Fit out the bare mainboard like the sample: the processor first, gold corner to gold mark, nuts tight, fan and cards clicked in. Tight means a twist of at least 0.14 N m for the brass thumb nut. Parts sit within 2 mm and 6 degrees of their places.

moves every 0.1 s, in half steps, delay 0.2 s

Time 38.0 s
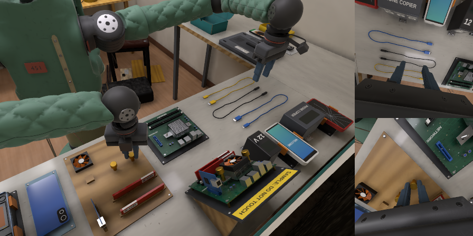C545 R469639345500600501600500506018e356562292 L577605407499600500419500442043e549576528

R528430525499466499500
R561444549500434500500e579494528
R581462564500414500500e603508535
R586478566500410500500e606520538
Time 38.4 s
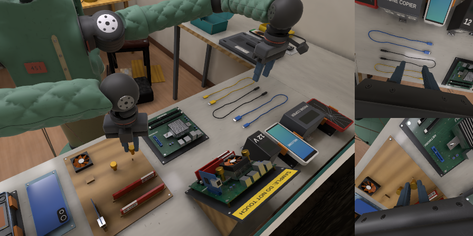C545 R472629347501600500599499517018e358558294 L577605407500600500419500441043e549576528

R586488569500408500500
R586492569500406500500
R588494571500404497500
R585498568500410497500
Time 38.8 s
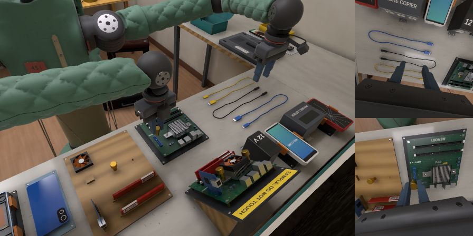C545 R491623361499600501567500574018e379560302 L577605407499600500419500442043e549576528

R576502562499416499500
R561504549499434499500
R534514528501460499500
R508522508
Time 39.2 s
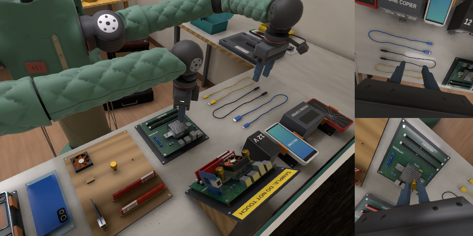C545 R510623376499600500505500600018e400566314 L577605407499600500419500442043e549576528

R496516499
R494506500499500499500
R497500503
hold
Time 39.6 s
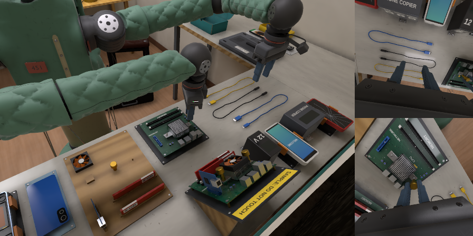C545 R515627379499600501487499599018e404570316 L577605407500600500419500442043e550576528

hold
hold
hold
hold
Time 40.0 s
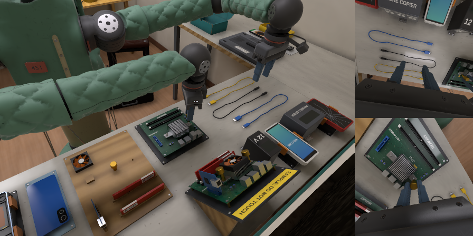C545 R515628380500600500487500599018e405570317 L577605407499600500419500442043e549576528

R499500501
R499504501
R496506501
R496504501
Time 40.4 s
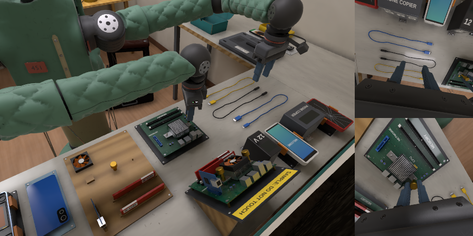C545 R515628380500600500487500599018e405570317 L577605407499600500419500442043e550576528

R497504500
R499506501
R497506503e511506508
R496504501
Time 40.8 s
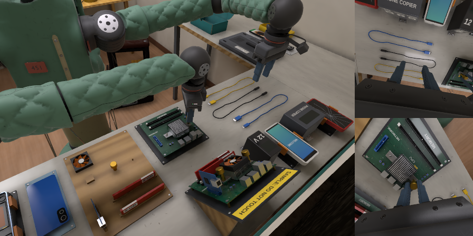C545 R515630380500600500487500599018e405571316 L577605407499600500419500442043e550576528

R496502501
hold
hold
R497502503500544500500
R497502503500590500500
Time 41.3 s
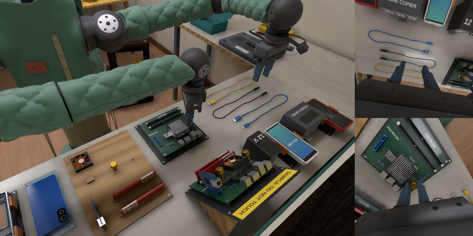C545 R515631380500600500487500599018e405571317 L577605407499600500419500442043e550576528

R499502501500606500500
R499500501500606500500
R497500500500606500500e508484511
R497500500500608500500
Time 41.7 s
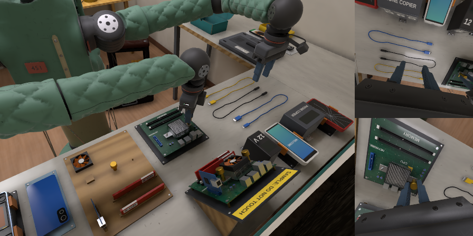C545 R515631380500600500548500588018e405567317 L577605407499600500419500442043e550576528

R497500500500610500500
R499500501500610500500
R499500501500612500500
R499500501499614499500e508470517
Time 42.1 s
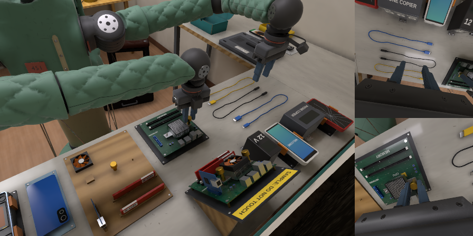C545 R515631380500600501594500535018e404563318 L577605407499600500419500442043e550576528

R497500500500610500500
R497500500500610500500
R497500500500612500500
R497500500499612501500
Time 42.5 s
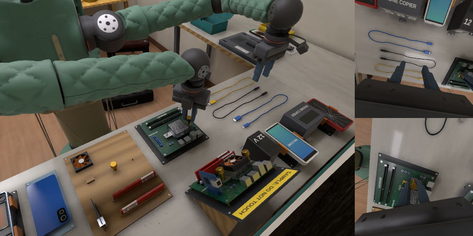C545 R515631380500600501582500443018e404554321 L577605407499600500419500442043e550576528

R497500500499614501500e513466527
R497500500500612500500
R497500500500612500500
R496500501500612500500
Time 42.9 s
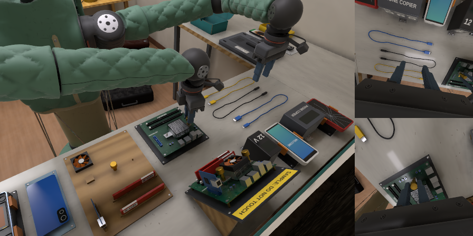C545 R515631380500600500522500403018e404548324 L577605407499600500419500442043e550576528

R496500501499612501500e514460537
R496500501499614501500
R496500501499618501500
R496500501499618501500
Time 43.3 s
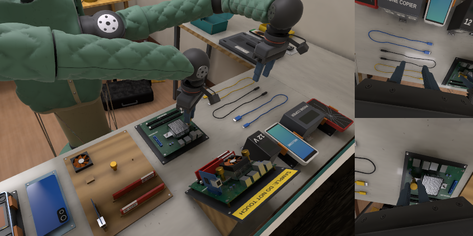C545 R515631380500600500433500425018e404535331 L577605407499600500419500442043e550576528

R496500501499616501500
R496500501499610501500
R496500501499600501500
R497500500499578501510e517502517
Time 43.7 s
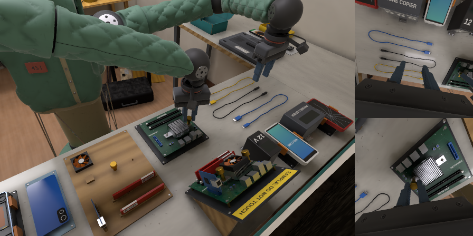C545 R515631380500600500400500504018e405524341 L577605407499600500419500442043e550576528

R497500500500542500508
hold
hold
R497494503499480501500
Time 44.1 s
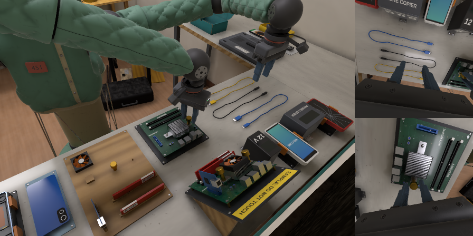C545 R515632380500600500413500549028e405522343 L577605407499600500419500442043e550576527

R497496503499436501500
R499498501500398500500
R497500500501384499500
R496498499501386499500
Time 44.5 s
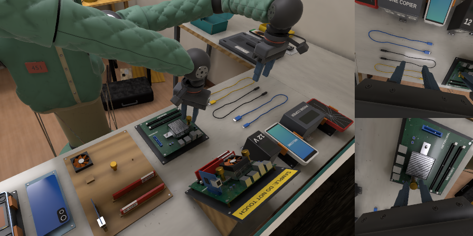C545 R515632380499600499404499529026e405524340 L577605408499600500419500442043e550576528

R496498501500384500500
R497496503499386499500
R499496501499390499500
R499498501500390500500
